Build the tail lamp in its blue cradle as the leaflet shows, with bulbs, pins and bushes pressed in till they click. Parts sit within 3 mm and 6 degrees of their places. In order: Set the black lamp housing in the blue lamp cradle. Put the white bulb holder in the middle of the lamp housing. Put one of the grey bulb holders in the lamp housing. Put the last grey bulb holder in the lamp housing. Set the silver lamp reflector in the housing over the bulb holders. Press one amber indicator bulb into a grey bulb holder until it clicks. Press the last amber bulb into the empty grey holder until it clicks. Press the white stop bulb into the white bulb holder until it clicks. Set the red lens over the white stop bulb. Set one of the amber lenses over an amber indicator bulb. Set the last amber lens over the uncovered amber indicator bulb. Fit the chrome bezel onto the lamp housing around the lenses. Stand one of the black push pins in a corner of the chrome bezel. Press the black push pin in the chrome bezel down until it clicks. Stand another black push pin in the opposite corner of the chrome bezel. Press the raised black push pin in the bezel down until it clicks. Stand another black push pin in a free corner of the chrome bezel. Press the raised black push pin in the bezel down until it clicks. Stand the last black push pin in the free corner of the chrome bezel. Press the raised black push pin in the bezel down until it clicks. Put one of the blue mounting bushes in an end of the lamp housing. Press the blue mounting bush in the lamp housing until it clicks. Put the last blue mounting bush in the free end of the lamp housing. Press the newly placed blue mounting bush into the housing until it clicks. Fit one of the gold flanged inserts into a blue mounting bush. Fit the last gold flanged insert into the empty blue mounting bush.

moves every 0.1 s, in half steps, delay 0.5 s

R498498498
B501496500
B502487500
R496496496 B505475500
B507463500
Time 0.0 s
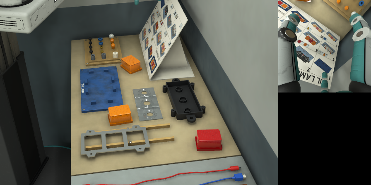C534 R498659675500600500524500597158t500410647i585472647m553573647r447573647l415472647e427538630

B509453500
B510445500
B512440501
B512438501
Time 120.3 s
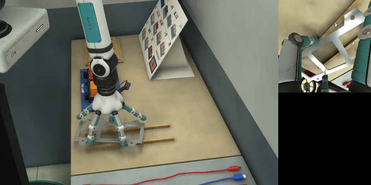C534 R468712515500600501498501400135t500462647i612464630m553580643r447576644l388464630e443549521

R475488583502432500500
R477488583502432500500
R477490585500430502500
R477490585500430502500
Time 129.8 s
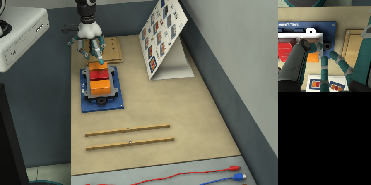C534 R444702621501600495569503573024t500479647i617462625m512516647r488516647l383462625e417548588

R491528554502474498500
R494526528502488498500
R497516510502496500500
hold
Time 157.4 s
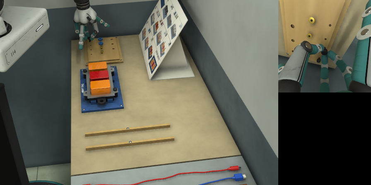C534 R436704662505600505415502552013t500485646i609464633m508512646r491512646l393466635e408559603

R504492392500518500500i498501502
R504492392500518500500
R506492390498518500500
R506492390498518500500
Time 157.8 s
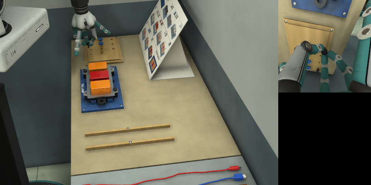C534 R438701642506600505421502561013t500484646i608465633m508512646r492512646l395466636e409551595

R504494392498518500500r500499500
R504496392500518500500
R504498396500516500500
R503500416498512500500
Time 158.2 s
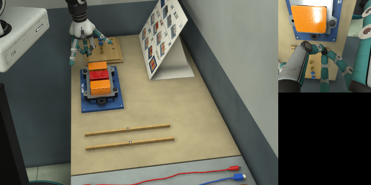C534 R439699615507600504431502572013t500484646i606465635m508512646r492512646l396466637e413542583

R503500438498508500500r501499499
R505500450498506500500
R503500450498506500500
R502502460500506500500
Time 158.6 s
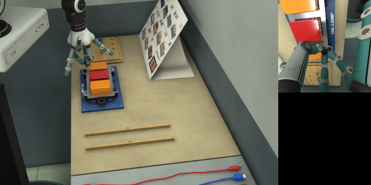C534 R441699592507600503441501581013t500484646i606465635m508512646r491512646l396466637e418538572

R502504472
R501504482m500499500
R501502490498502498500
R498500494
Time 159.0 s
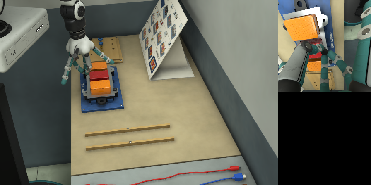C534 R442699581506600502445502583013t500484646i606465635m508512646r491511646l396466637e420537568

Rm499499499
R498498496
hold
hold
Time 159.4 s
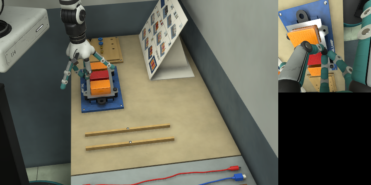C534 R442700576506600502447501585013t500484646i606465635m509511646r492511646l396466637e424538564

hold
hold
hold
hold
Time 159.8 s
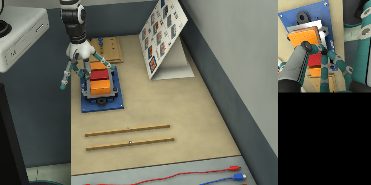C534 R442700575506600502447502585013t500484646i606465635m508511646r492511646l396466637e423538564

hold
R500500498 B499500500
R502500496 B497500500
R504500496r500499500 B496500500
R504498496 B496500500
R506498496 B496500500
R510498497 B495500500
R510498495 B494500500
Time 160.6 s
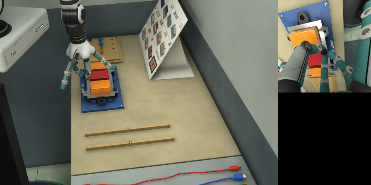C534 R442700575506600502447502585013t500484646i606465635m508511646r492511646l396466637e423538564

R510498495r501499499 B493500500
R512498495 B492500500
R514498495 B492500500
R514498495 B492500500
